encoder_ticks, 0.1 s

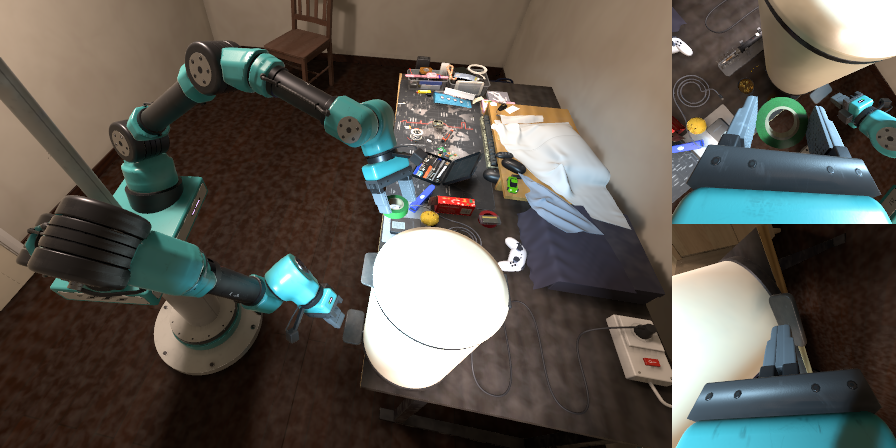R joints 9 43 117 -140 32 47, 690 -281 95, 60 -20 -77, -74 24 -63, 0. L joints -26 55 54 3 45 145, 814 -93 347, 37 -52 -77, -82 -58 0, 61. Camera 711 -596 892, -5 62 -79, 100 7 0
2156,2537,3383,456,2415,2587,0,1754,2677,2657,2087,2565,3701,61

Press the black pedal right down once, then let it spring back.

2156,2537,3383,456,2415,2587,0,1734,2689,2568,2090,2650,3701,51
